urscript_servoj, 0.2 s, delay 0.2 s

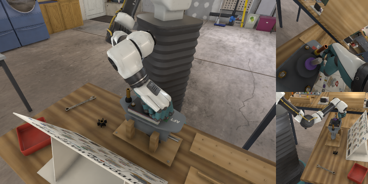R joints 22 37 84 60 -79 -41, 509 -399 193, 0 0 -100, 78 62 0, 2, tips 18 35 107, 18 60 108, 6 43 74, -10 40 66, -22 39 60. Torso joints 450. Base. Camera 797 -609 562, -71 35 -61, 44 90 1
servoj([0.3875, 0.6408, 1.4653, 1.0418, -1.3825, -0.7167])
rq_move(249)
set_thumb([0.018, 0.035, 0.107])
set_index([0.018, 0.060, 0.108])
set_middle([0.006, 0.043, 0.074])
set_ring([-0.010, 0.040, 0.066])
set_little([-0.022, 0.039, 0.060])
set_torso([0.450])
set_base([0.000, 0.000, 0.0000])

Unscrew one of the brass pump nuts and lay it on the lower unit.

servoj([0.7143, 0.5487, 1.0100, 1.0710, -1.7565, -1.4661])
rq_move(254)
set_thumb([0.019, 0.048, 0.098])
set_index([0.021, 0.044, 0.099])
set_middle([0.007, 0.043, 0.069])
set_ring([-0.010, 0.040, 0.062])
set_little([-0.020, 0.039, 0.056])
set_base([0.000, 0.000, 0.0002])
